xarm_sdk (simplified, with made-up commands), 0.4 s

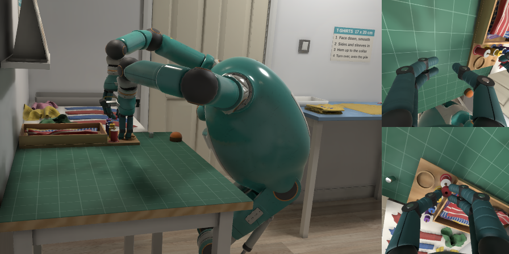R 484 79 115, 0 0 -100, 65 76 0, 10, tips 0 -14 146, 12 14 146, -12 12 146. L 427 237 91, 14 -38 -92, 30 -86 40, 26, tips 0 22 145, 12 -21 146, -12 -21 146. Base. Camera 207 1540 412, 0 -98 -22, -100 -1 6
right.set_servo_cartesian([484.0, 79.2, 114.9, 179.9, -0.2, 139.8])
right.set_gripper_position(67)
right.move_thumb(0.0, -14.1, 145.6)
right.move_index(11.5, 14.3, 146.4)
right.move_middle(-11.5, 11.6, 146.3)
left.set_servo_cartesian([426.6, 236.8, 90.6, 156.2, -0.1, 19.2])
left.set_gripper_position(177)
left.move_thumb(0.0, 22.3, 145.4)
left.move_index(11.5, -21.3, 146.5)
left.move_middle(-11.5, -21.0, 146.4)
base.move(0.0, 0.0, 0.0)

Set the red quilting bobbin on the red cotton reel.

right.set_servo_cartesian([484.8, 77.8, 103.5, 179.9, -0.2, 139.8])
right.set_gripper_position(0)
right.move_thumb(0.0, -4.6, 142.2)
right.move_index(11.5, 5.8, 143.4)
right.move_middle(-11.5, 4.6, 144.3)
left.set_gripper_position(179)
left.move_thumb(0.0, 22.4, 145.4)
left.move_index(11.5, -21.4, 146.4)
left.move_middle(-11.5, -20.2, 146.3)
base.move(-0.1, 0.1, 0.0)
